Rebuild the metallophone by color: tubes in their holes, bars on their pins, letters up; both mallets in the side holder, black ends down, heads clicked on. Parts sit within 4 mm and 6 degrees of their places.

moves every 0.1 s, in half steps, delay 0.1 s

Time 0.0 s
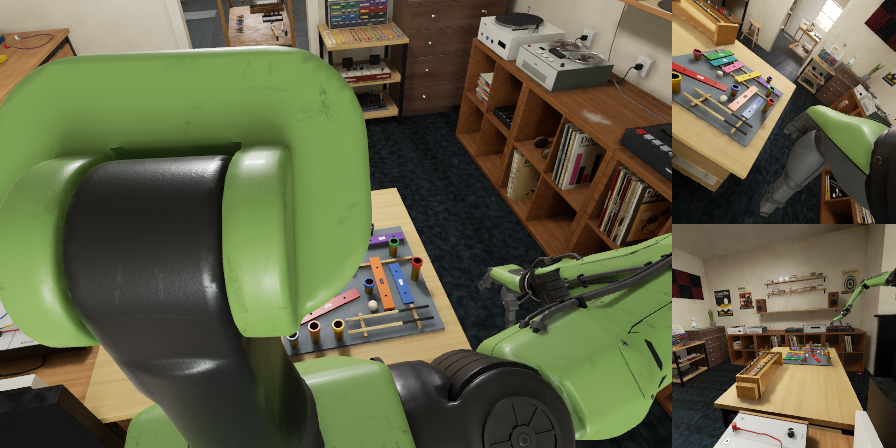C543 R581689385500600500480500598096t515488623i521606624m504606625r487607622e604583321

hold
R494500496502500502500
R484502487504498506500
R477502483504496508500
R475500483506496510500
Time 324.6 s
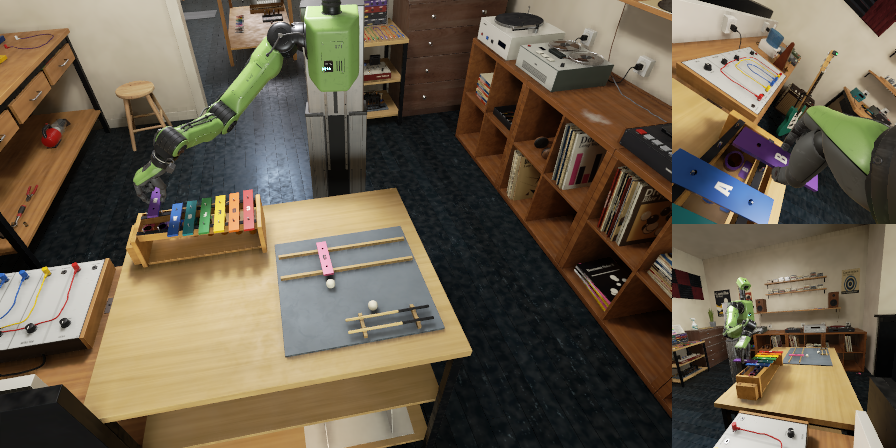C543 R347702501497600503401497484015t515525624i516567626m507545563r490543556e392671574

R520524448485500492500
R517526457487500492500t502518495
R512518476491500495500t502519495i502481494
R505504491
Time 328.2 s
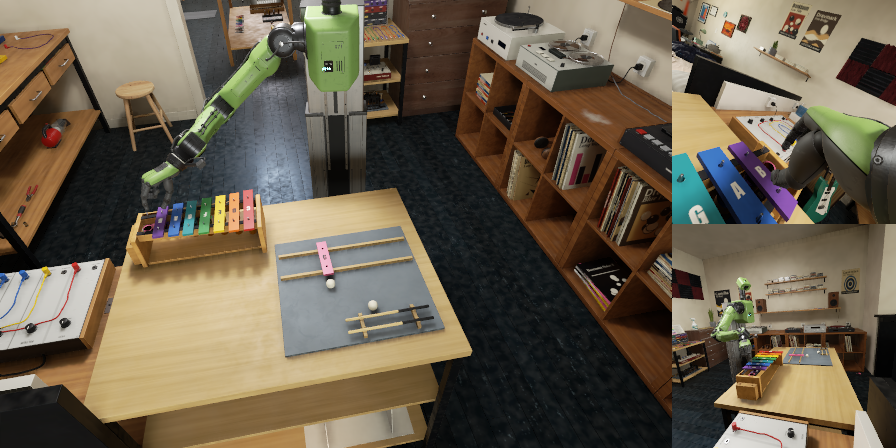C543 R350702494474589464430457443021t514522624i515573626m506543574r490540566e384674601

R507500517496468513500
R507500519498468512500
R507502519500468510500
R507502519501466508500
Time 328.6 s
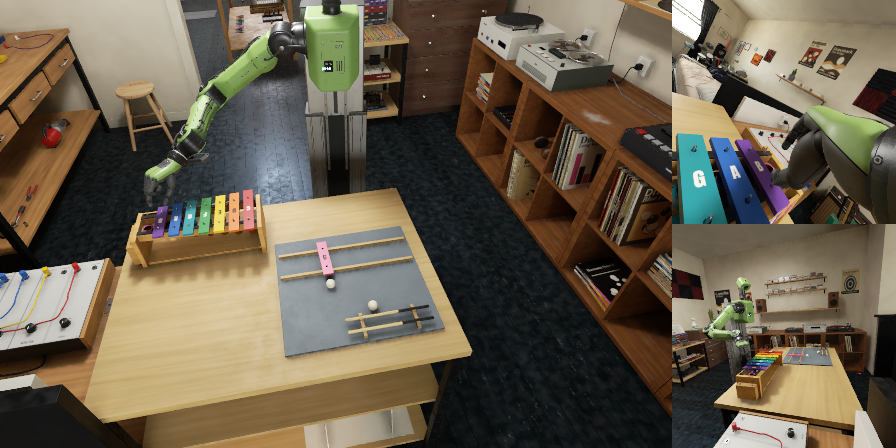C543 R352701498474586455451448430021t514522624i515573626m506543574r490540566e376666611

R507500519503466508500
R507498517505466507500
R507498517507466507500
R507496515509466505500
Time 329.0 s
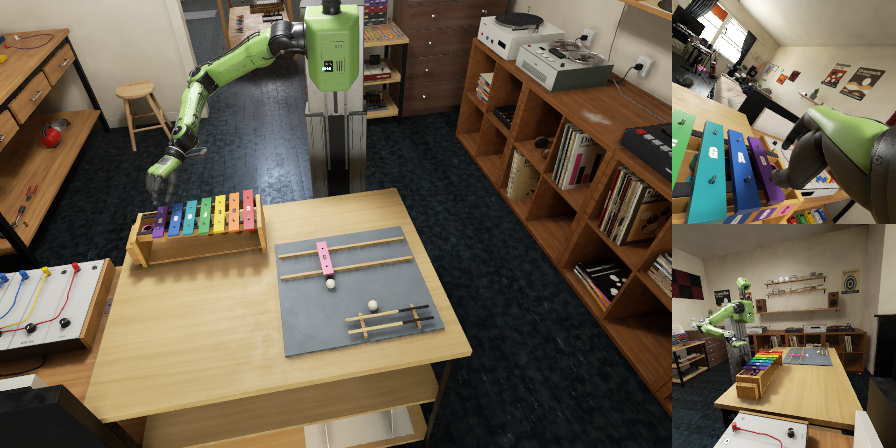C543 R353701501481585451473448419021t514522624i515573626m506543574r490540566e370653616

R509494515509466505500
R508492513511466504500
R508492513511468504500
R508490513513468504500
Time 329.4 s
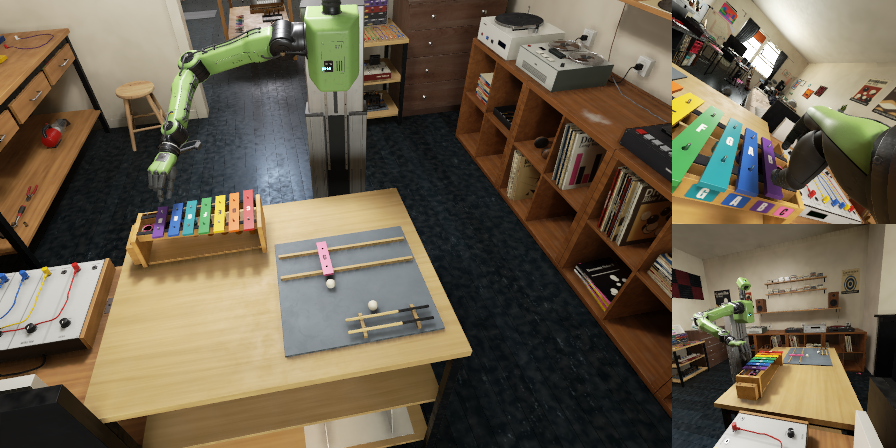C543 R355700504490588453497453412021t514522624i515573626m506543574r490540566e365640615

R509490515513468504500
R508490513512470502500
R506490511511476502500
R503492506506486501500
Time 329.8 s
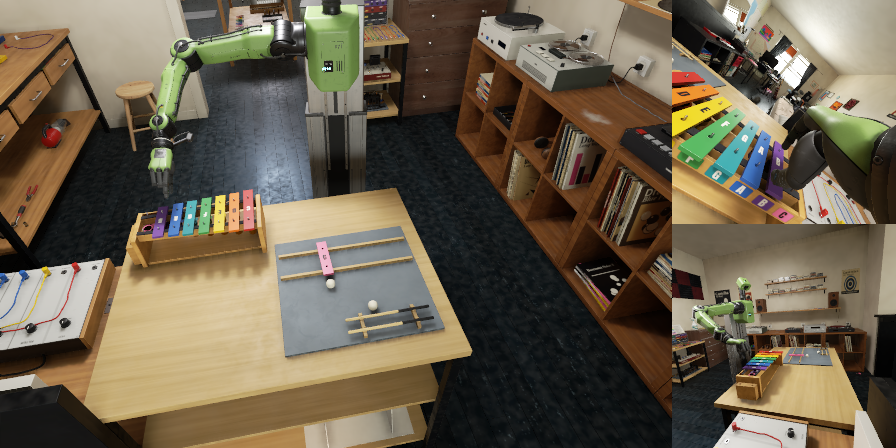C543 R357699508498592460519461410021t514522624i515573626m506543574r490540566e364628610

hold
hold
hold
B500500502
R502500500 B500500509
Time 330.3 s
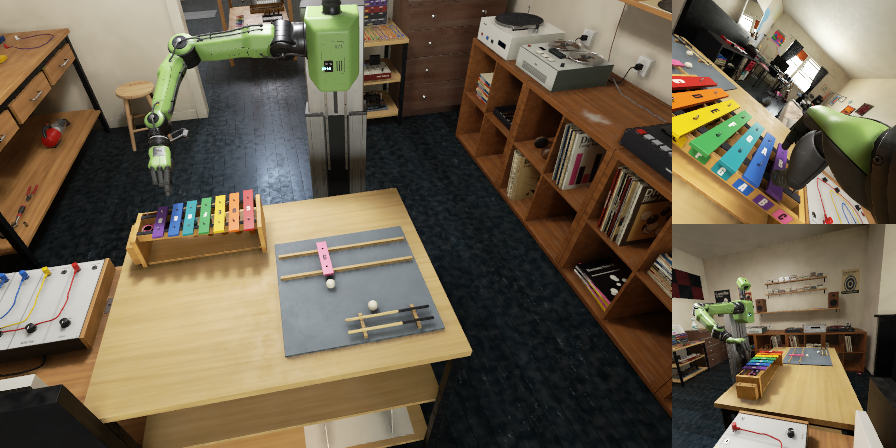C543 R358698508500593462525464410021t514522624i515573626m506543574r490540566e364625608

B500500520
B500500532
R504500497 B500500542
B500500551
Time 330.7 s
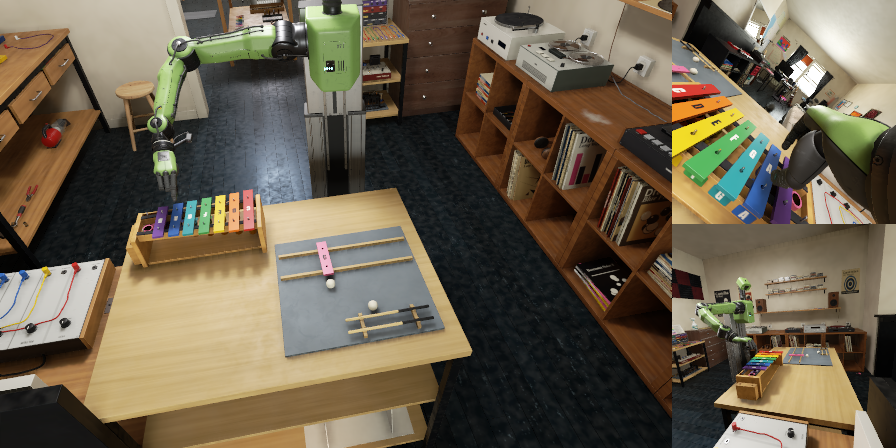C543 R367698500502593462531464412021t514522624i515573626m506543574r490540566e365625602

R504498500500498500500 B500500560
B500500566
B500500572
B500500576
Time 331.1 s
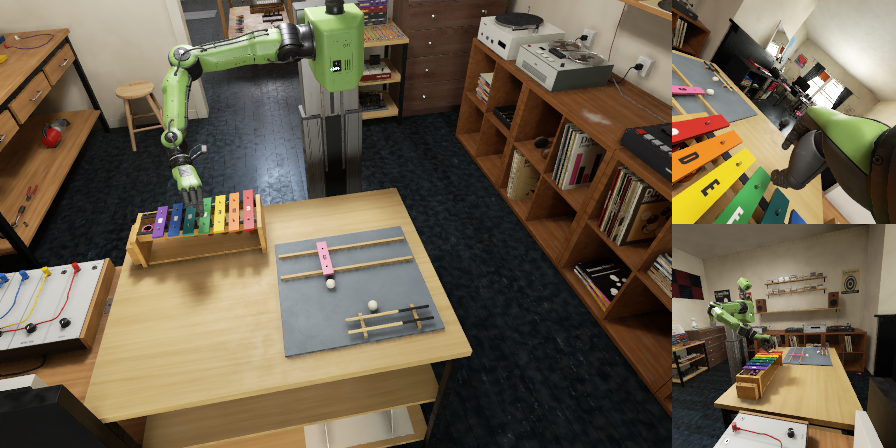C543 R393698479510593464547463420021t514522624i515573626m506543574r490540566e372625580

B500500579
R502500500 B500500580
B500500579
B500500577
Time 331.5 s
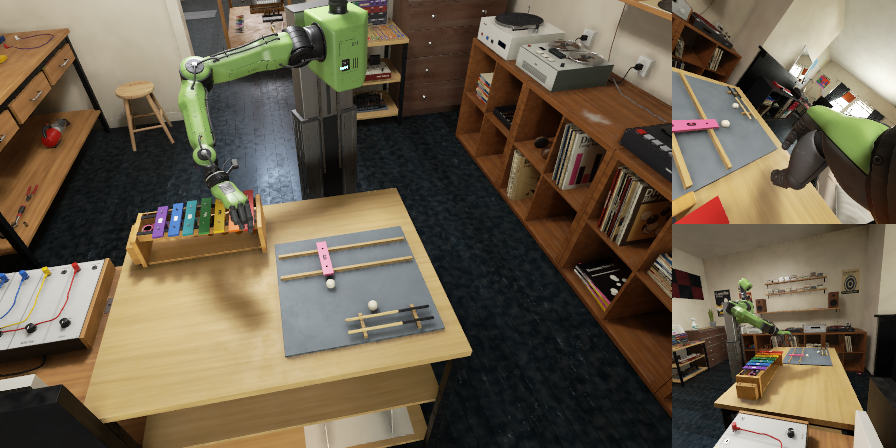C543 R432698460518593467565464433021t514522624i515573626m506543574r490540566e388625554

B500500573
B500500567
B500500561
B500500553
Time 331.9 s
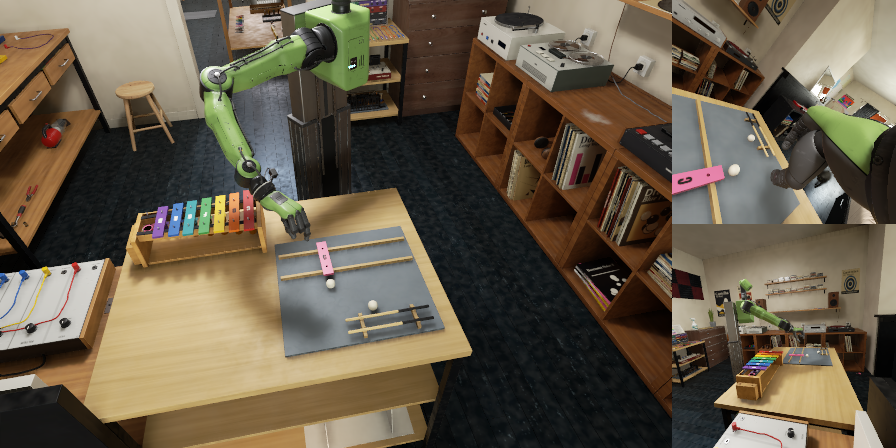C543 R471698452524593471578464449021t514522624i515573626m506543574r490540566e407625533

B500500543
R498500499 B500500533
B500500522
R497500500 B500500512
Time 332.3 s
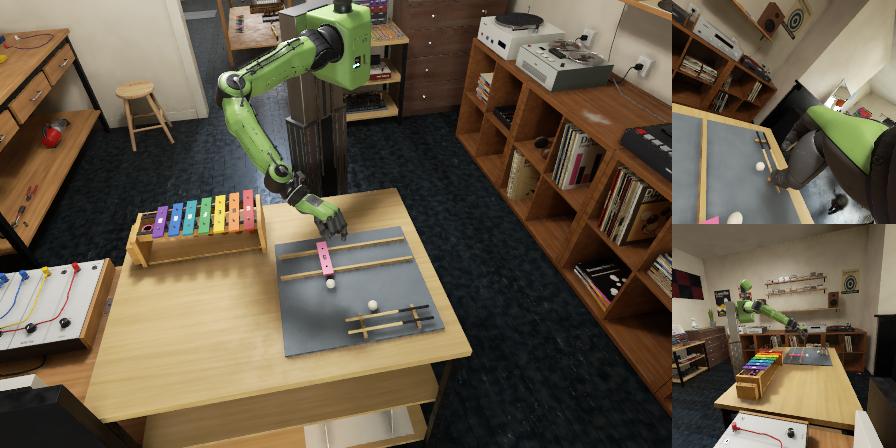C543 R493698451528593475583464458021t514522624i515573626m506543574r490540566e422625523

R496500499
R497500500
hold
hold
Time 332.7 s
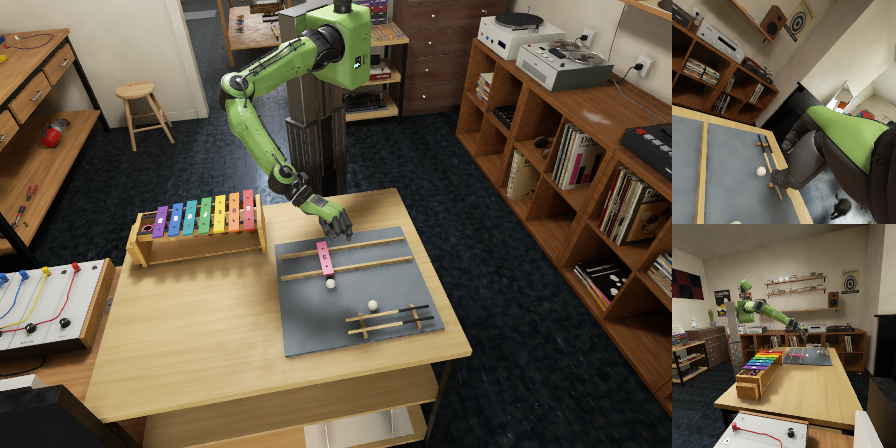C543 R494698451528593475584464460021t514522624i515573626m506543574r490540566e424625521

hold
R500504500
R500514500e500516500
R500530500e500530500
R500544500e500542500
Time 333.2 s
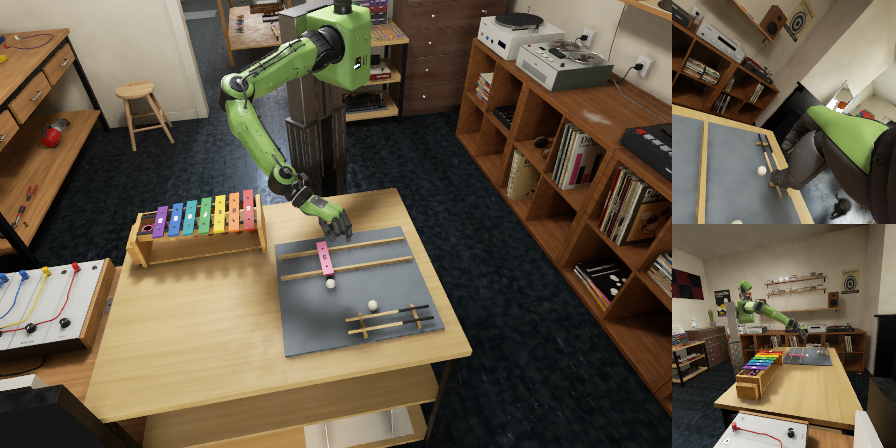C543 R494699451528593475584463460021t514522624i515573626m506543574r490540566e424627522

R501554498e497550503
R501554498e497552503
R503550500e499548502
R504546498e500544500
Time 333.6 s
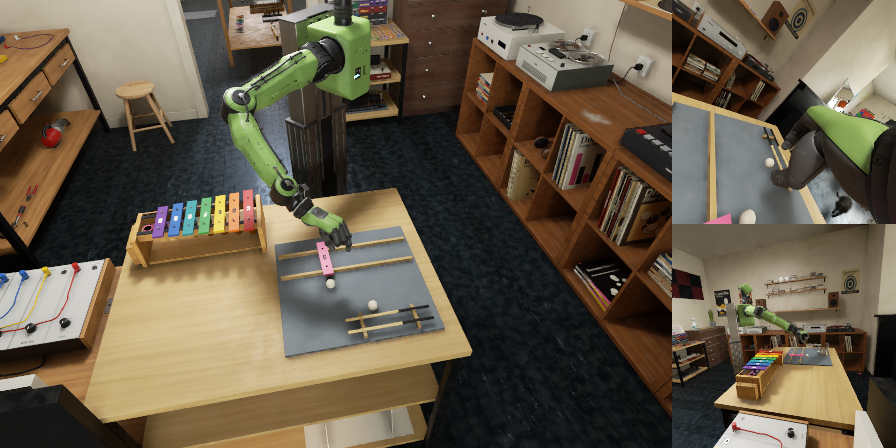C543 R494710451528593474584463459021t514522624i515573626m506543574r490540566e423637522

R503546497e500544500
R503546497e500544500
R503548497e500544500
R503544497e500544500
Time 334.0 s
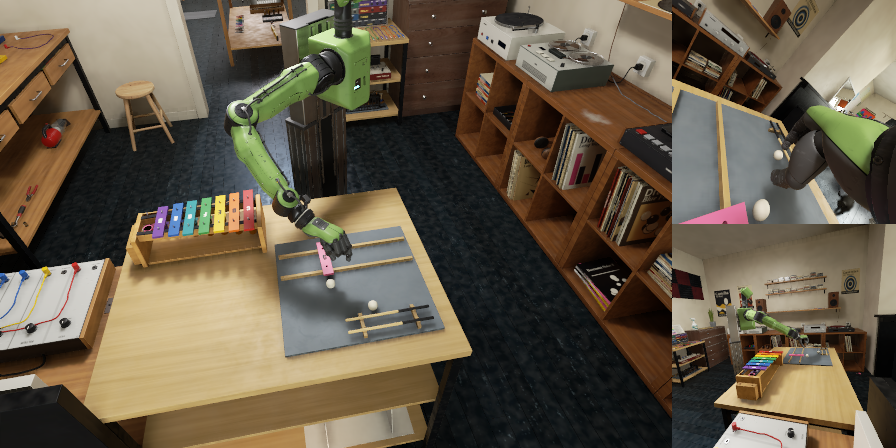C543 R494720451528593474584463459021t514522624i515573626m506543574r490540566e423647522

R503536497e503538497
R503522497e503524497
hold
hold
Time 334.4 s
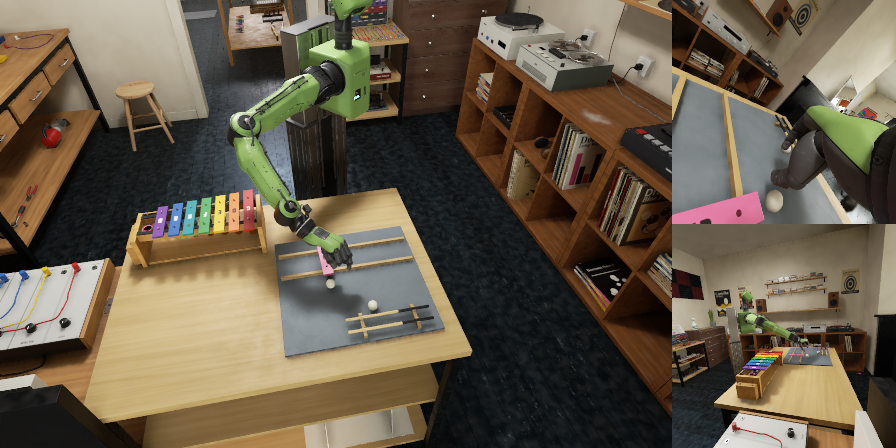C543 R494728450528593475584464460021t514522624i515573626m506543574r490540566e424655521

R495502509502492504500t500498500i500501499
R490506515505484507500
R485508519507476511500i500501500
R481506523508472512500
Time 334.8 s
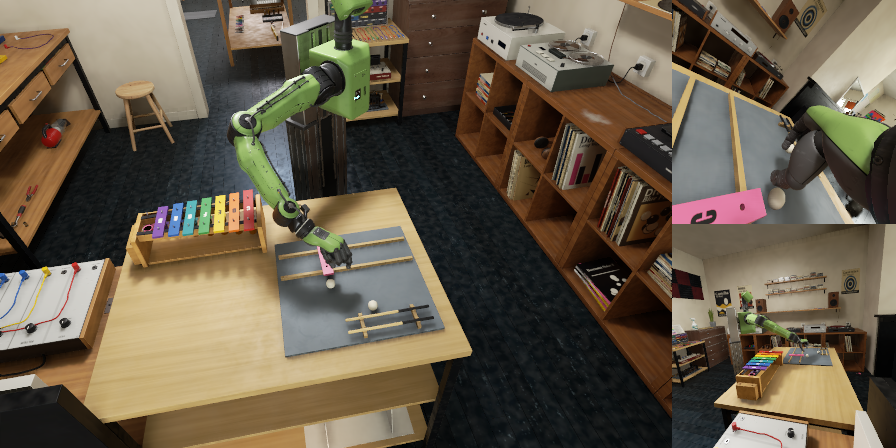C543 R493728452527594478587466464022t514521624i515573625m506543574r490540566e425653521

R480506528508470512500
R480504528509470515500
R480504528509470515500i500499500
R480504528509470515500
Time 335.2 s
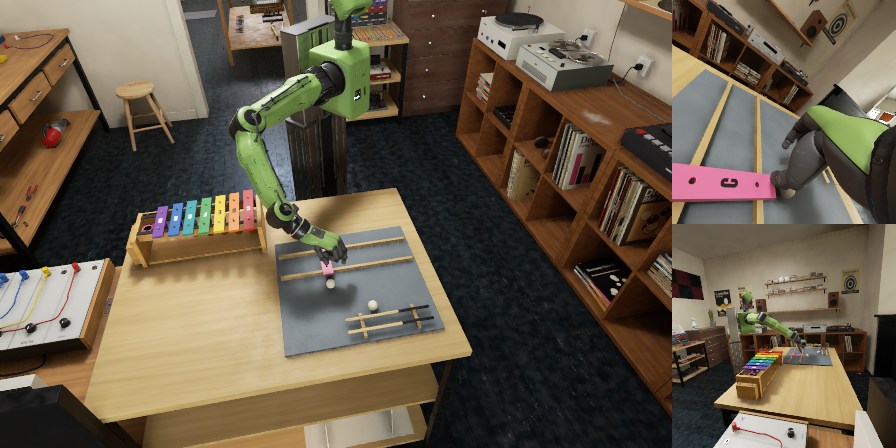C543 R489730458522597489595476482024t514520624i515574626m506543574r490540566e429648518

R480504528510470513500
R480502528510470513500
R482506529510470513500
R485508529510472513500
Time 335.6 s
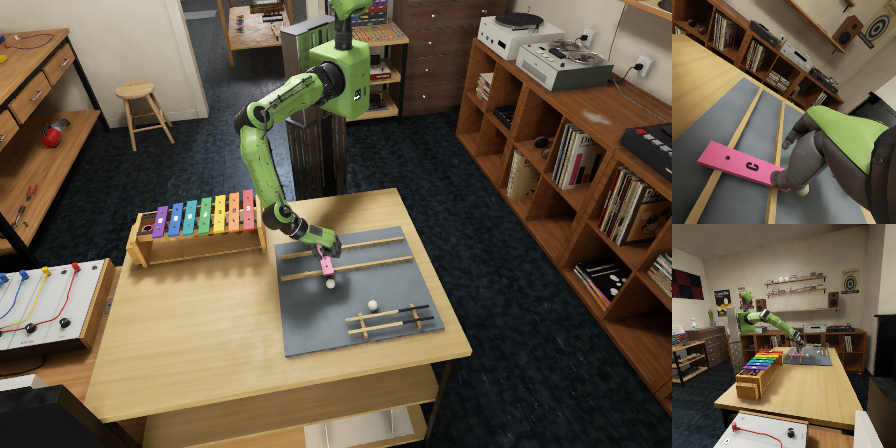C543 R484730464513599499599487503023t514520624i515574626m506543574r490540566e435643515

R489512527508476512500
R493514525505482509500
R496510515503490505500
hold
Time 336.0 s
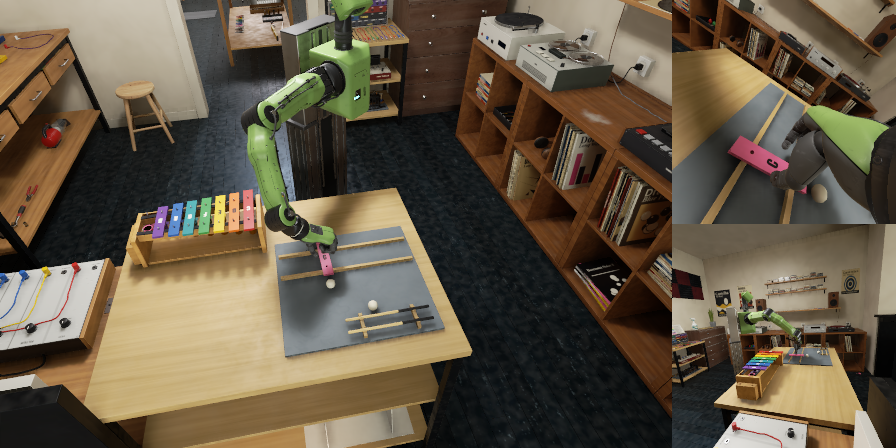C543 R481733470505600507598494520023t514520624i515574626m506543574r490540566e441642512

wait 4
R502500501
hold
hold
hold
R503510500496502502500
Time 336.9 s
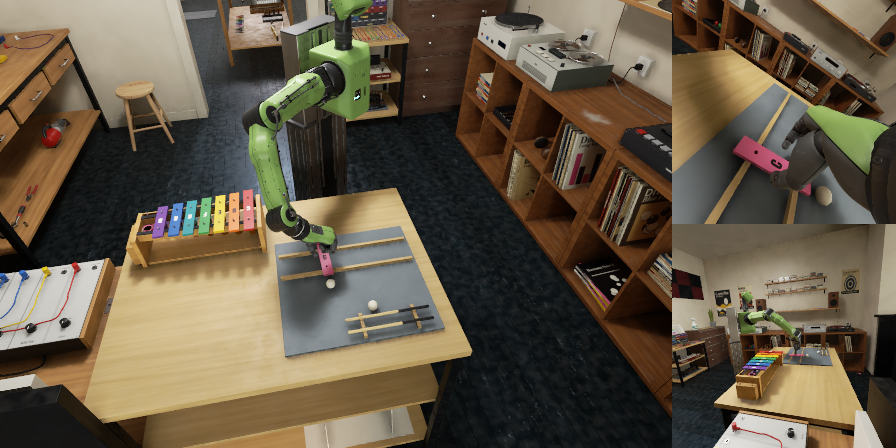C543 R481733471504600507598495521023t514520624i515574626m506543574r490540566e441641512

R504520498492502504500
R503526500491502505500
R502524501492502504500
R502514501
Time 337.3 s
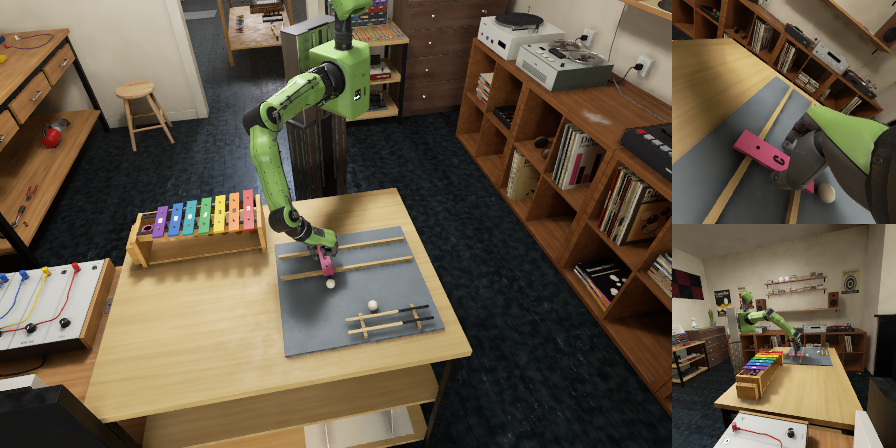C543 R481738470501600502598499520023t514520624i515574626m506543574r490540566e442642512

R500506500497500500500
hold
hold
Rt501504500i500495500
Rt501505500i500494500
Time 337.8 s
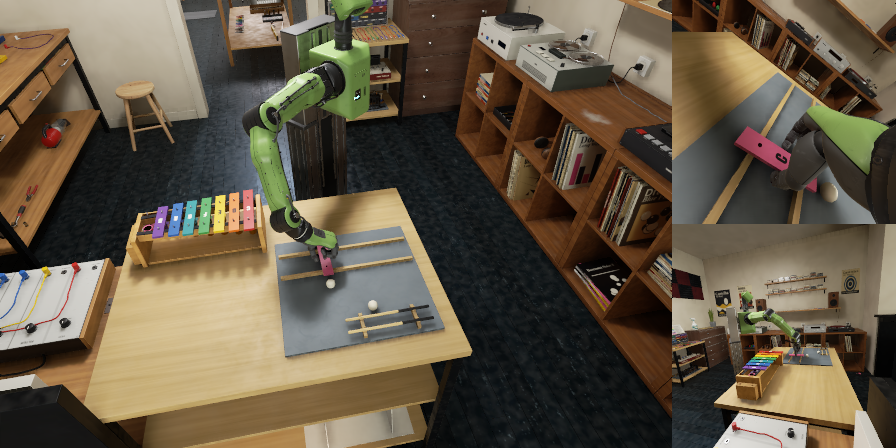C543 R481739470500600500598500520023t514520624i515574626m506543574r490540566e441642512

Ri500494500
Rt500504500i500495500
Rt500506499i501492498
Rt502521494i504477492m500500498r500501498
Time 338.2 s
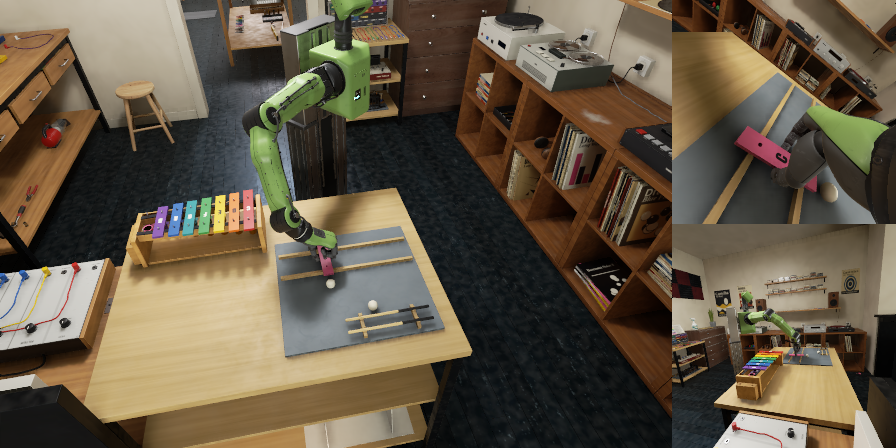C543 R481739470500600500598500520017t515524624i515569626m506543574r490540566e441642512

R500496500t504535486i506465484m500500497r500500497
R500486500504500498500i505468486m500500497
R500474497507500495500i505468486m500500497r500500497
R498462486506508489500t504532488i505468486m500500497r500500497
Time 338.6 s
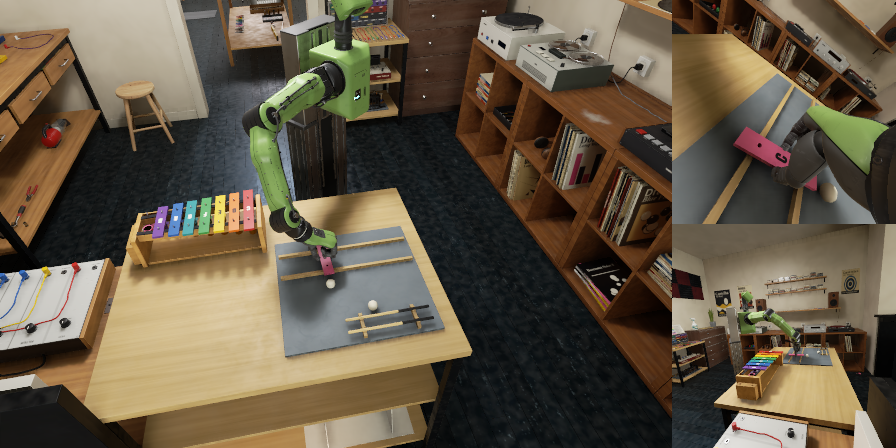C543 R481738470501600502598499520014t515526624i516566625m506543571r490540563e441642512

R498456473503516487500t503529489i505470488m500500497
R497466462496524486500t502525492i504475491m500500497r500500497
R495480455490528487500t501520494i503479493m500500497
R494488454486530489500t501517495i502482494m500500497r500501497
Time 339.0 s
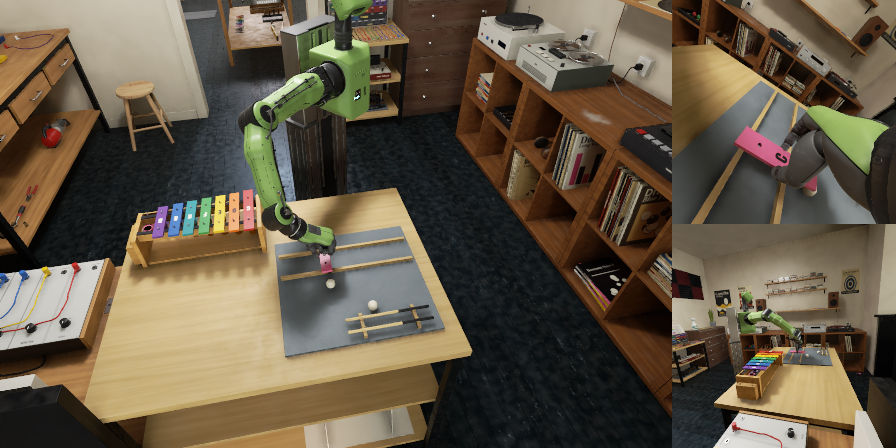C543 R481730465510599502599490510014t515526624i516566625m506543568r490540560e437642514

R495490452484530487500t501514496i503484496m500500497
R495490452484532487500t501513497i502486497r500501498
R495490452486532489500t501516496i503484495m500501498r500501499
R495490452486532489500t502520494i503480493r500501499
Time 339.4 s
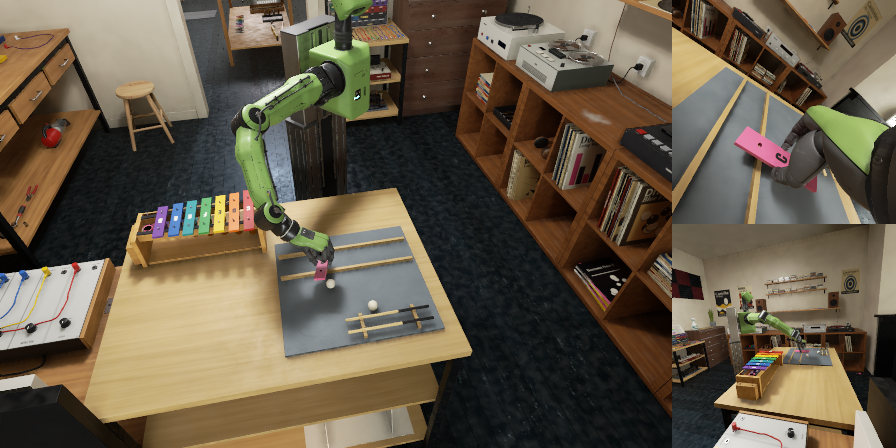C543 R481728454518598489597480488015t515525624i515567626m506543564r490541557e430647517

R495488452484532487500i503481494r500502499
R495488455486532489500m500501499
R495488455486532489500t502523493i503479493
R495486455486530489500
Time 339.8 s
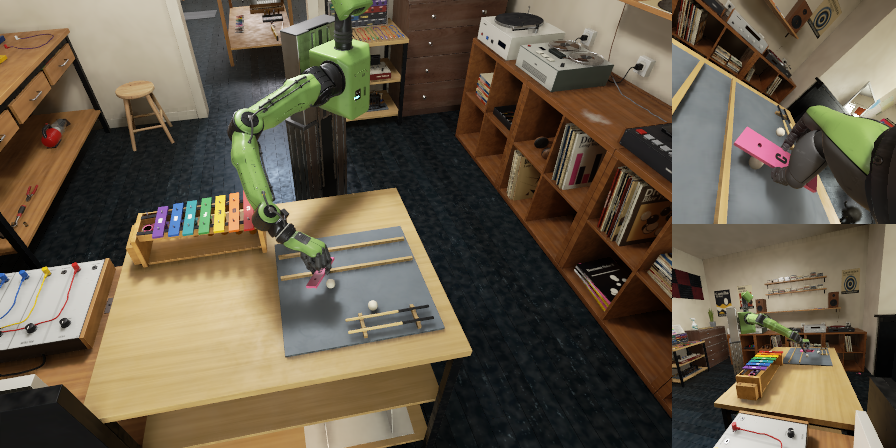C543 R479725443522594474590470468015t515525624i515566625m506545563r490543556e426652520

R494486457487530487500t502522494i503479493
R494484457487532487500t501521494i503480493
R493484458487532487500
R494482459487532487500t501520495i503481494
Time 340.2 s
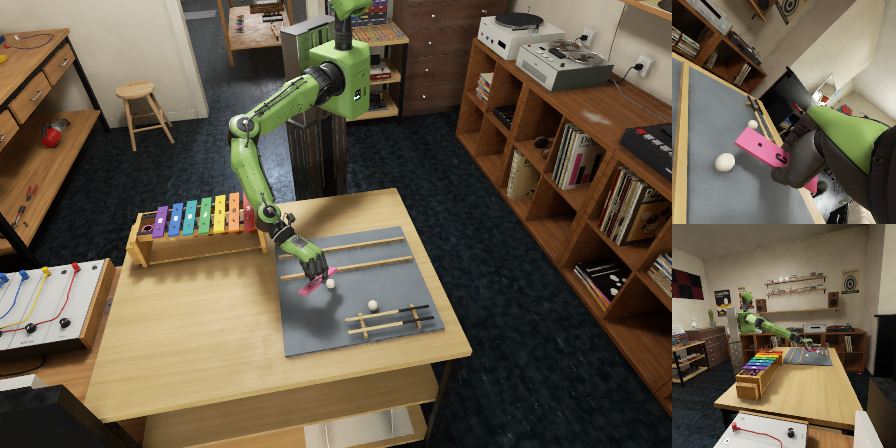C543 R478722433523589460577459452015t515525624i515566625m506545562r490544556e423658523

R494482462486532489500
R494480462486532489500
R494478462489532488500
R495476465489532488500t502519495i503482495
